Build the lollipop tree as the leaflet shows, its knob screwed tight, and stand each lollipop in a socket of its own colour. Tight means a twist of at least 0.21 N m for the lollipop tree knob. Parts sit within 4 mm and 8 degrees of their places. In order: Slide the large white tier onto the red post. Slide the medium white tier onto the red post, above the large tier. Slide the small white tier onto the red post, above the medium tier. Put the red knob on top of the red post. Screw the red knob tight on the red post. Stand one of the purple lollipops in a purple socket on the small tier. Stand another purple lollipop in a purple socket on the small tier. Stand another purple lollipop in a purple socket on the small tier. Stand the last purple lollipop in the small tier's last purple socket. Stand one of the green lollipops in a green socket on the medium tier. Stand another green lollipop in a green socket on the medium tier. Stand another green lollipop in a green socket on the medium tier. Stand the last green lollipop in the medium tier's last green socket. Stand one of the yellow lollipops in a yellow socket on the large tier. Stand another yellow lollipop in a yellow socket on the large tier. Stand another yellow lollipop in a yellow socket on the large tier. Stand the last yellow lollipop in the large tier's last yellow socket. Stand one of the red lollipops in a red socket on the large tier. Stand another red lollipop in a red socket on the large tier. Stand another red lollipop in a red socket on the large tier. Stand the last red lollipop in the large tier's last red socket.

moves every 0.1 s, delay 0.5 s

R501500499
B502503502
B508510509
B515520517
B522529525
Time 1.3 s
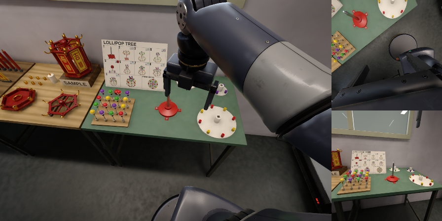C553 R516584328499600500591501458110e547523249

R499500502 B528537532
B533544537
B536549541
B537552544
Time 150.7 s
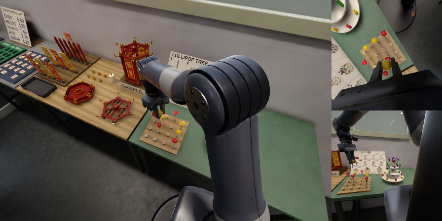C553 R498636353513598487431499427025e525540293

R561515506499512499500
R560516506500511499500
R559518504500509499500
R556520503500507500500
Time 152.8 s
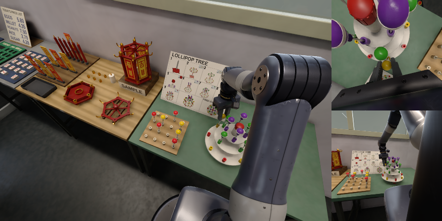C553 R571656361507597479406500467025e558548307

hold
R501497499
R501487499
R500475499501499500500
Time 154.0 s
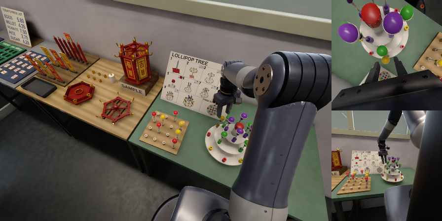C553 R569647362510598481410500456041e555544303

R451512481500455502500
R452517479500457502500
R455521478500463502500
R460525479500469502500
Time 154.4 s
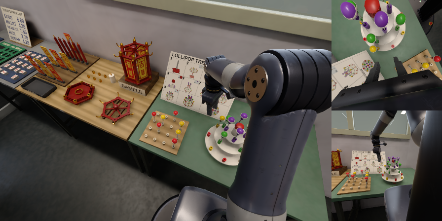C553 R552641361517598489443500418041e546538296

R472525484499480501500
R485522490499491501500
R494513495500497501500
R499504498
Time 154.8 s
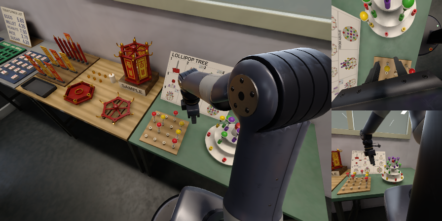C553 R530647353519598502507500400041e537535289

hold
hold
hold
hold
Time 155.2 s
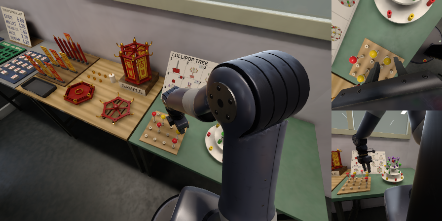C553 R517657346517598507539500408041e530537290

R501500500
hold
R501499500
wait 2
R500507502
R499514505
R499517504
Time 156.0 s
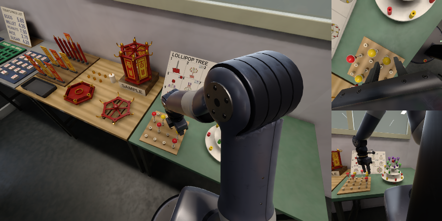C553 R517658346516598507539500408041e530537291

R500516500
R501511499
R501506499500500500478
hold
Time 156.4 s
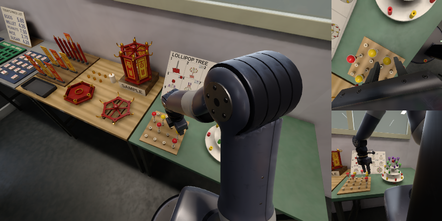C553 R517659347516598507539500408041e529538292

hold
hold
hold
hold
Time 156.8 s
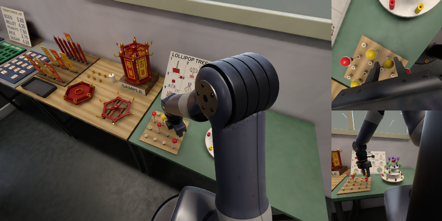C553 R516666348516598507539500408041e527542296

hold
hold
R501498499
R500488499500500500494
R501477498
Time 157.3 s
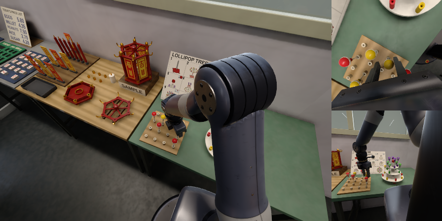C553 R516667348516598507539500408035e527542297

R505475493
R512478486500501500500
R524480477
R537480471501502499500
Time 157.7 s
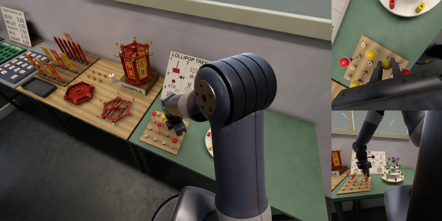C553 R516667348516598507539500408025e527542297

R547484471501503498500
R552489475
R554495483500502499500
R553500489500502498500
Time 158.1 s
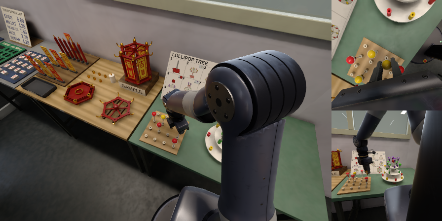C553 R519657345516598507539500408025e531536289

R542505494
R528508498500501499500
R514506500
R505502500
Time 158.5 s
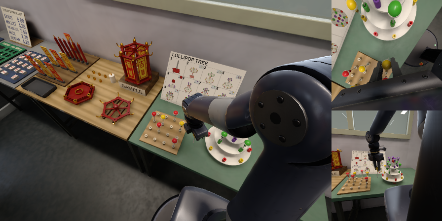C553 R537650334517598508536501407025e541529276

R501500499
hold
hold
R501501500
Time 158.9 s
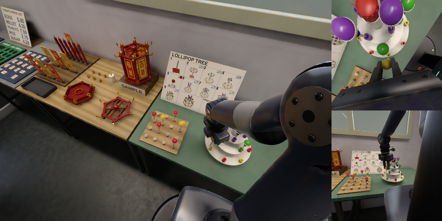C553 R555652331519598507534500406025e547528275

R502504500
R502508499
R501511499
R500512499
R500512499
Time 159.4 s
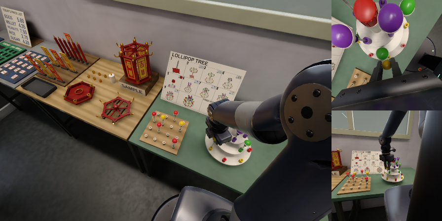C553 R556653331519598507534500406025e547528276

R500507500
R501503500500500500516
hold
hold
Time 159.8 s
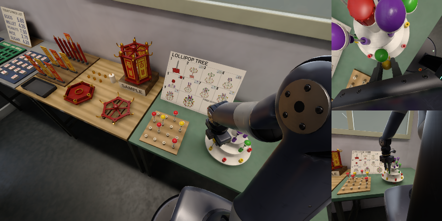C553 R557656331519598507534500406025e547529279

R500500499
R500498499
R500486499
R500472499500498500500
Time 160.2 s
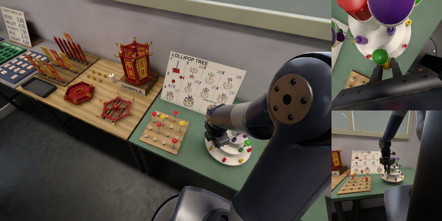C553 R557660331519598507534500406026e547531282

R494465498500493500500
R486465499500488500500
R473473504499482501500
R460484510499476501500
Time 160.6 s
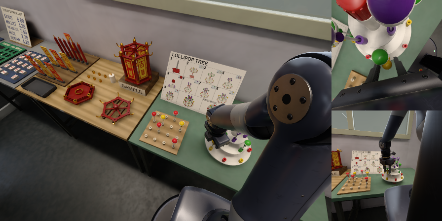C553 R557660331519598507534500406041e547531282

R450495521499468501500
R445502529499463501500
R445506535499460501500
R448508538499459501500
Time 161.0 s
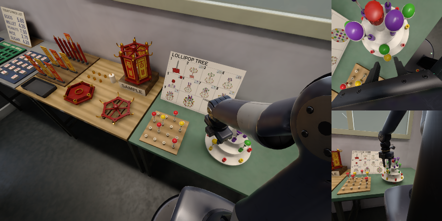C553 R553646330519598509543500410041e547526269

R450511541499459501500
R452514542500462501500
R455517543500466501500
R461521540500473501500
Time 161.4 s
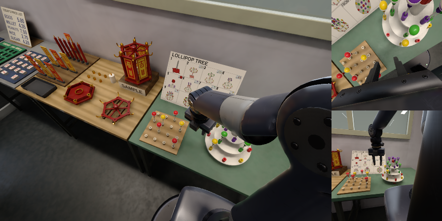C553 R533642339512598515579500438041e542527271

R472524530500482501500
R485524518500491501500
R495514508
R499505502
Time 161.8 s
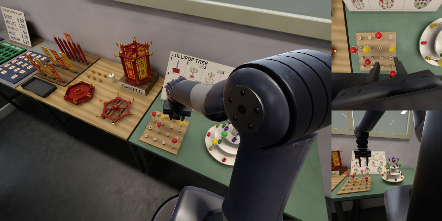C553 R511647356502598518600499493041e533534286

hold
R501500499
R501501499
R498508498
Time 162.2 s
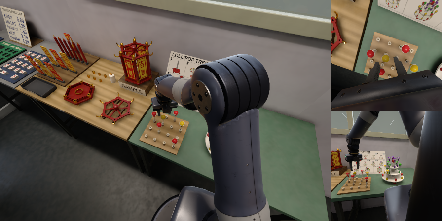C553 R498656369497599517598500522041e526544299

R496516498
R497519498
R500516499
R501511499
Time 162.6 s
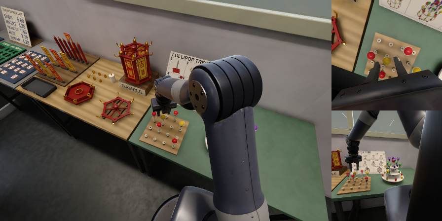C553 R497658369496598517598500522041e525545300

R501506499500500500478
R500502499
hold
hold
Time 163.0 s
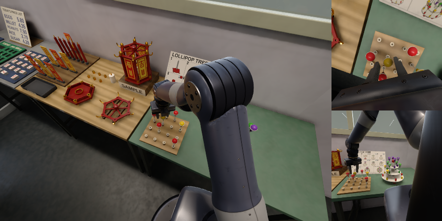C553 R496663369496598517598500522041e524548303

hold
hold
R501497499
R501485499
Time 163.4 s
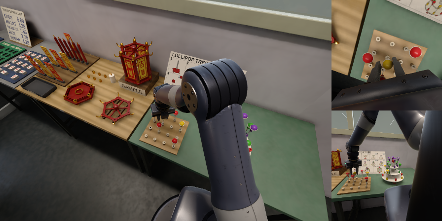C553 R496667369496599517598500522029e523550304

R502471498
R505458493500499500500
R511453486
R521456474500499500500
R530462463499499500500
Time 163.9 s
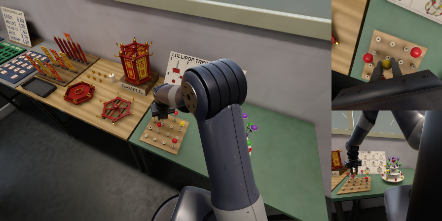C553 R496667369496599517598500522025e523549304

R537472456499498500500
R541481453499498499500
R544488452499498499500
R545493453499498500500
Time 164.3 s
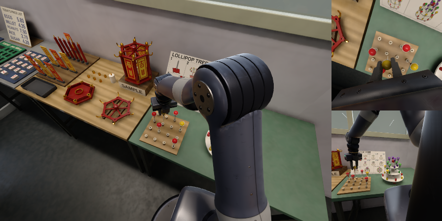C553 R498651366496598517597500523025e527541295

R547498454498498500500
R549502456498498499500
R551505458499498499500
R553507460499498499500
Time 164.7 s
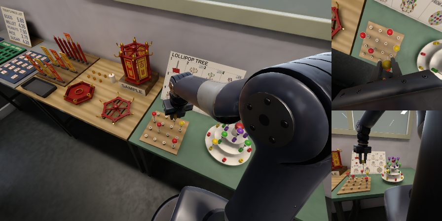C553 R513638349496598517597500525025e538529276

R555509463499498499500
R556512467499498499500
R558515474
R560517482499499499500
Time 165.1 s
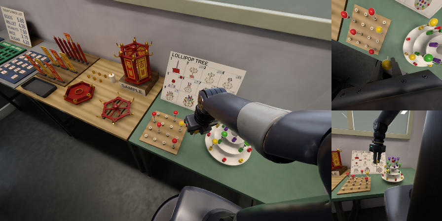C553 R533637329495599515596500528025e547524257

R560519495499499499500
R555521508499499499500
R541520516
R526517517
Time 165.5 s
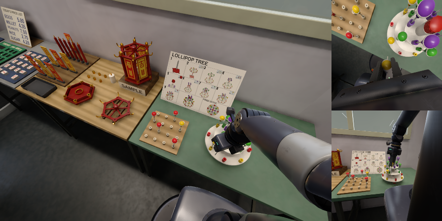C553 R556640314495599515595501532025e549523246

R512510511
hold
R501500500
hold
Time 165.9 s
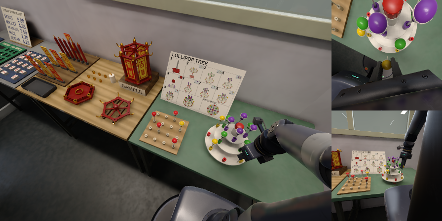C553 R581648311494599514594501533025e556524258

hold
R501502501
R501504501
R501508501
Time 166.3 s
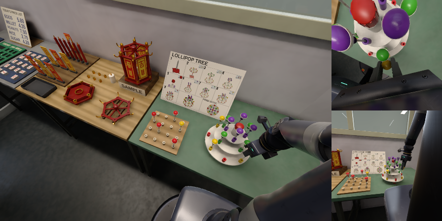C553 R587653316495599513594500533025e563527266

R501510500
R500507499
hold
R500500499
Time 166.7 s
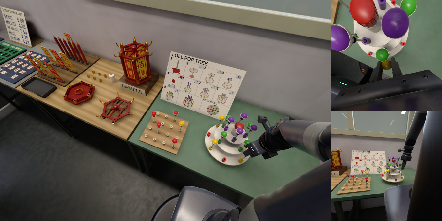C553 R588653316495599513594500533025e563527267

hold
hold
hold
R501505500
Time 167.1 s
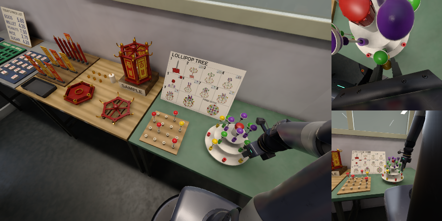C553 R588657316495599513594500533025e565528270

R501510500
R500508500
R500503500500500500516
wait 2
R500500499
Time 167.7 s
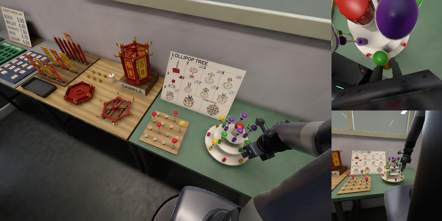C553 R588658316495599513594500533025e566528271

R500498499
R500487499
R500473499500499500500
R500461494500495500500
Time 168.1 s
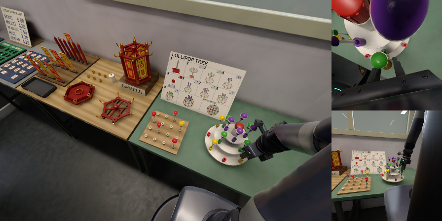C553 R588660316495599513594500533039e567529273

R499455489500492500500
R494456483500489500500
R487462479500487500500
R478474486500487501500
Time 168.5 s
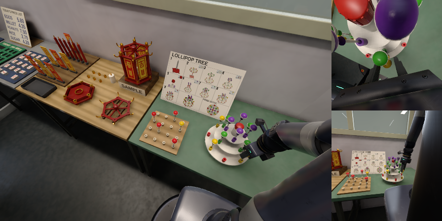C553 R588656316495599513594500533041e566528271

R468485497500487501500
R459496511500484501500
R452503522500480501500
R451507531500478501500
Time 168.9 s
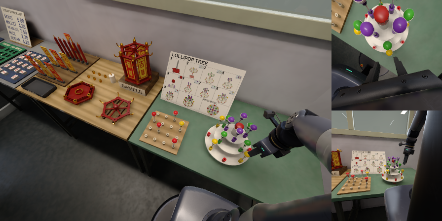C553 R586638311494599513589499546041e555524254

R453509536501477501500
R455512538501476501500
R457513539501476502500
R458515540501477502500
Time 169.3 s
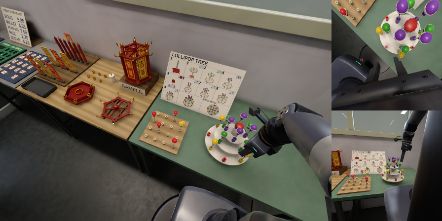C553 R571632312491599511576500565041e548523244

R459516541501478502500
R460518541501480501500
R462521541501482501500
R464525540500484501500
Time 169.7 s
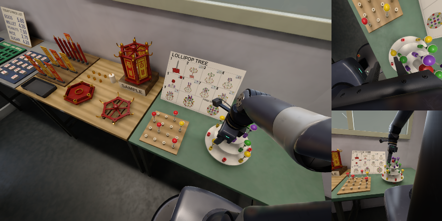C553 R550637327487599507549500587041e550524256

R469528536500487501500
R478529526501492501500
R487526515501497501500
R495515507
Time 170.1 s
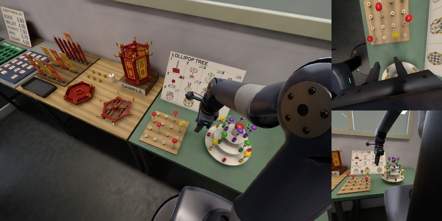C553 R533644344484599503519500598041e547528277

R499505502
hold
hold
R501508500
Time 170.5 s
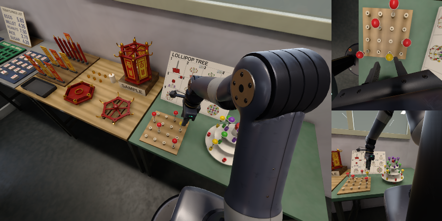C553 R521655357483599500503501600041e541538295

R502516501
R502519501
R501516500
R500511499
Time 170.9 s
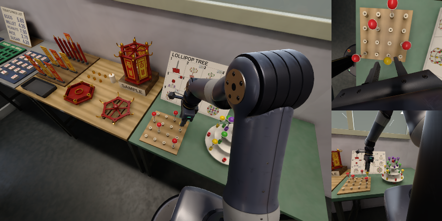C553 R520658358483599500503500600041e540541299

R500506499500500500478
hold
hold
hold
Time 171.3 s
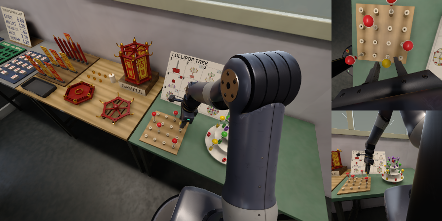C553 R520665359483598500503500600041e540544302

R501497499
R501485499
R502472499
R507461501501498500500
